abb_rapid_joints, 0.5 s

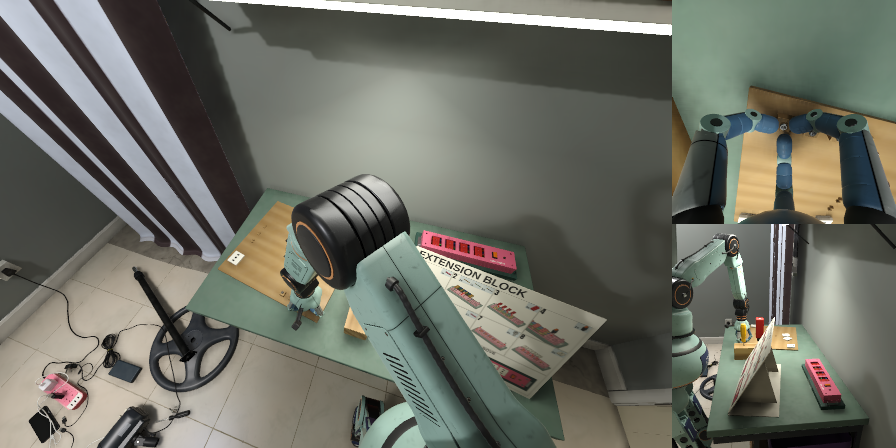R joints -54 53 106 -11 18 0, 264 390 19, 1 1 -100, 42 91 1, 14, tips 0 -15 133, 13 8 133, -13 8 133. Torso joints 319. Base. Camera 40 231 803, 58 17 -79, 29 -96 0
MoveAbsJ [-54.4,53.3,106.5,-11.4,17.6,0.3], vmax, fine, tool0;
g_MoveTo 14.4;
Set_thumb [0.0,-15.4,132.6];
Set_index [13.0,7.7,132.7];
Set_middle [-12.9,7.9,132.7];
Set_torso [319.5];
Set_base [0.0,0.0,0.0];

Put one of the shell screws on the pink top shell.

g_MoveTo 2.6;
Set_thumb [0.0,-11.7,132.8];
Set_index [9.8,5.5,131.8];
Set_middle [-5.1,2.8,132.9];
